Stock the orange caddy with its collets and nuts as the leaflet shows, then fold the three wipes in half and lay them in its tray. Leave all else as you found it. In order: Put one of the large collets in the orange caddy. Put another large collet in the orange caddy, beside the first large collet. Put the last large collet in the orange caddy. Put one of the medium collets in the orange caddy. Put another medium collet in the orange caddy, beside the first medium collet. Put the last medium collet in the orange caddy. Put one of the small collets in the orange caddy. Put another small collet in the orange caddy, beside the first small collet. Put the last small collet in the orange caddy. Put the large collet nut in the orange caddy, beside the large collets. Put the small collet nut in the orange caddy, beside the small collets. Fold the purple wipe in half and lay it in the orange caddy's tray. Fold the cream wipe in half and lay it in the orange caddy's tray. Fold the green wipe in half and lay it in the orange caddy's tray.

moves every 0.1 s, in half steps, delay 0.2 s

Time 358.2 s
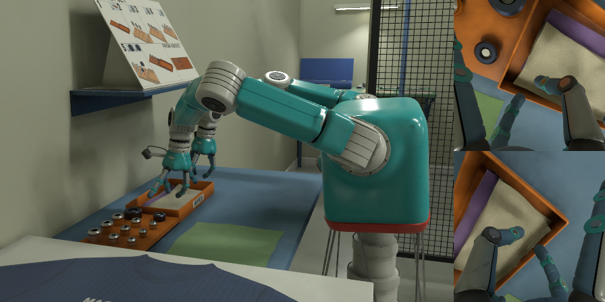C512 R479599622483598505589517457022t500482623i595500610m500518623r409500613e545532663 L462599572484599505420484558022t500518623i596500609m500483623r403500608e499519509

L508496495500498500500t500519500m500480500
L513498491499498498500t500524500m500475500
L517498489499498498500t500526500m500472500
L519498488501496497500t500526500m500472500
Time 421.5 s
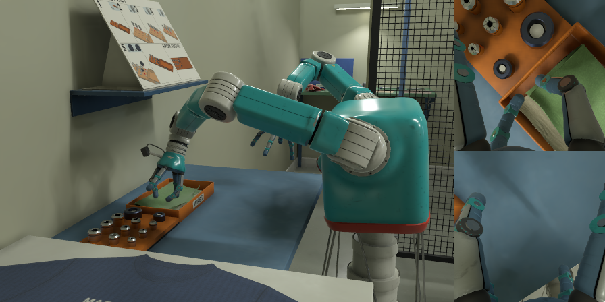C512 R541585644476597509590526466126t500427623i597500608m500573623r407500611e591516699 L454600570471591469408484537025t500519624i595500610m500481623r404500608e499525526

L549468454511502498500t500525500m500475500
L553472450513502499500t500526500m500472500
L555474448513502499500t500525500m500472500
L557476447513502499500t500526499m500476500e521466421
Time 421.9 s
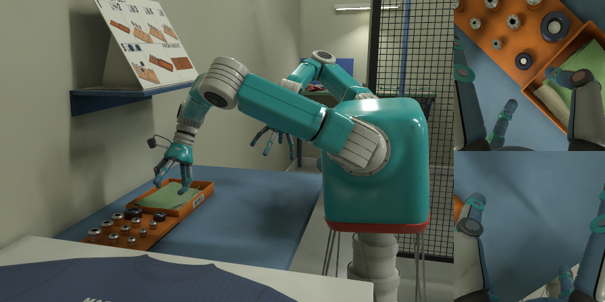C512 R541585644476597509590526466126t500427623i597500608m500573623r407500611e591516699 L463592561472593477409481537070t500543624i595500610m500460624r404500608e501514508

L557478447514502496500t500518499m500481499
L558480449514502496500t500509500
L559484448515502498500t500503500
L559488451515502498500
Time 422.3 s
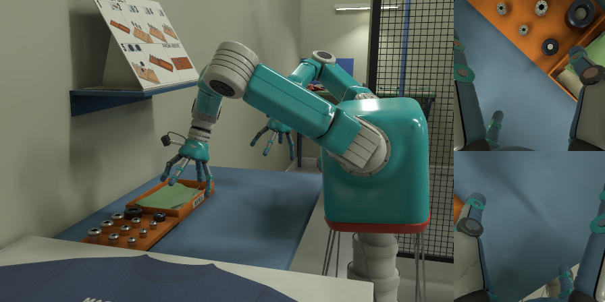C512 R541585644476597509590526466126t500427623i597500608m500573623r407500611e591516699 L474588552472595487409479537125t500570623i595500610m500432624r404500608e504508494

L556488455515502498500
L552490455512502497500
L546492461511502498500t500499500e534502438
L541492467511502498500
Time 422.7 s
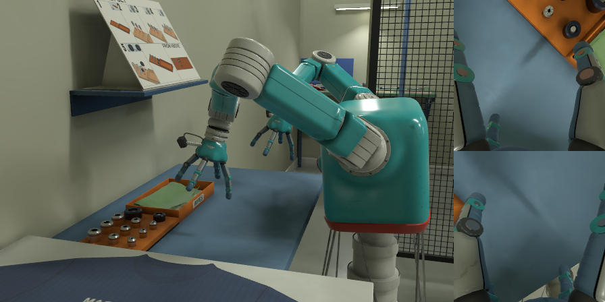C512 R541585644476597509590526466126t500427623i597500608m500573623r407500611e591516699 L487585541474597499410476536126t500573623i595500610m500427623r404500608e511507475

L531492473509500499500
L524494478506500498500
L517496486503502498500
L510496494503502498500
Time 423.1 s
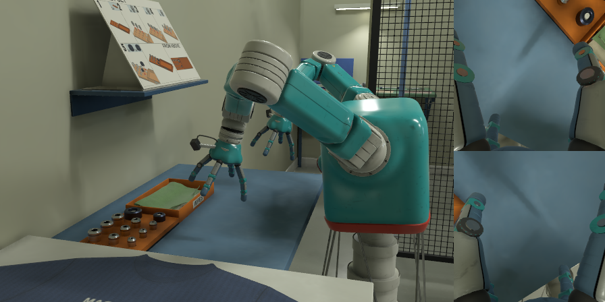C512 R541585644475597509590526466126t500427623i597500608m500573623r407500611e591516699 L495584534475597507410474535126t500572623i595500610m500427623r404500608e517509463

L505496497
hold
hold
hold
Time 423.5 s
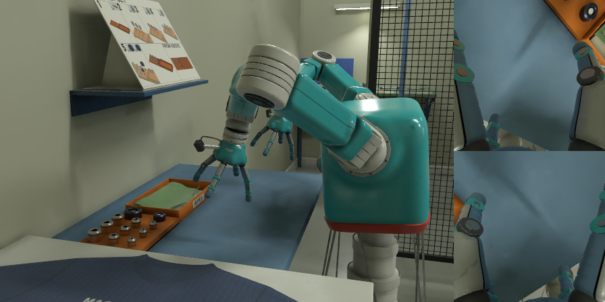C512 R541585644475596509590526466126t500427623i597500608m500573623r407500611e591516699 L498584532476597510410474535126t500572623i595500610m500427623r404500608e520510459

hold
hold
hold
hold
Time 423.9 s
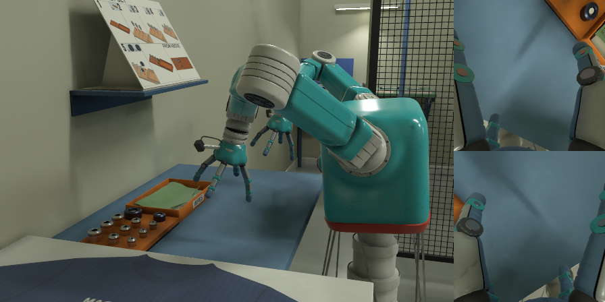C512 R541585644475596509590526466126t500427623i597500608m500573623r407500611e591516699 L498584532476597509410474535126t500572623i595500610m500427623r404500608e520510459

hold
hold
hold
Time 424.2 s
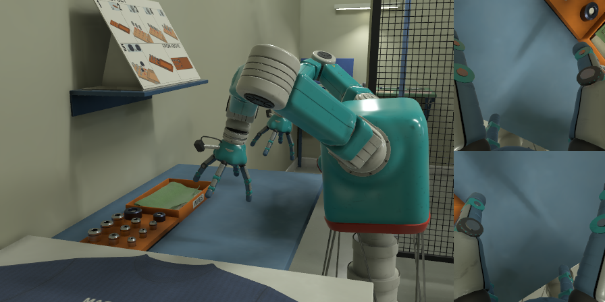C512 R541585644475596509590526466126t500427623i597500608m500573623r407500611e591516699 L498584532476597509410474535126t500572623i595500610m500427623r404500608e520510459

hold
hold
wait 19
Rr497500497
done
